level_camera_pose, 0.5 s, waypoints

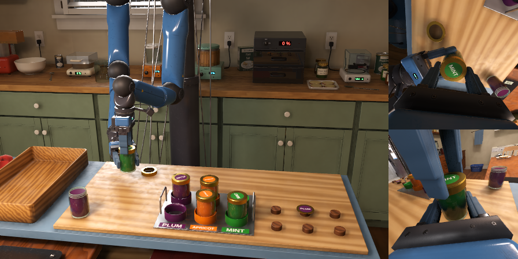R -252 639 1353, 33 14 -93, -94 -4 -34, 58. L -253 582 1359, -3 100 -5, -7 -5 -100, 59. Base. Camera 731, -1 36 93, 100 2 0
R437660588533514407406496466058 L437645590497600495493495400059 B500500500

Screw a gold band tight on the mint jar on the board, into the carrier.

R437660588533514407406496466050 L437646590497600495449494414050
